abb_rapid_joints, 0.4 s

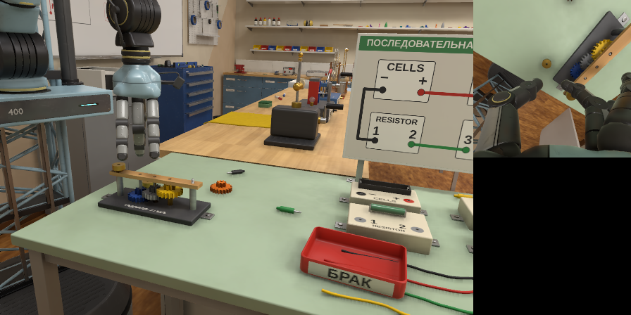R joints -4 20 4 125 -2 35 45, 564 65 937, -1 0 -100, 81 -58 -1, 35, tips 0 -30 176, 30 124 157, 0 28 178, -30 122 160. Torso joints 474. Camera 1235 -385 1148, -62 73 -29, 76 65 3
MoveAbsJ [-3.8,20.1,4.0,125.2,-2.3,35.2,45.0], vmax, fine, tool0;
g_MoveTo 34.9;
Set_thumb [0.0,-30.2,176.0];
Set_index [30.3,123.8,157.2];
Set_middle [0.0,27.9,178.3];
Set_ring [-30.3,121.7,159.6];
Set_torso [473.8];

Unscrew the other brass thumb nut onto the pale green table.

MoveAbsJ [-11.0,19.4,-7.0,124.2,4.1,37.2,81.8], vmax, fine, tool0;
g_MoveTo 35.0;
Set_thumb [0.0,-30.9,175.9];
Set_index [30.3,124.8,157.2];
Set_middle [0.0,28.6,178.2];
Set_ring [-30.3,125.1,157.2];
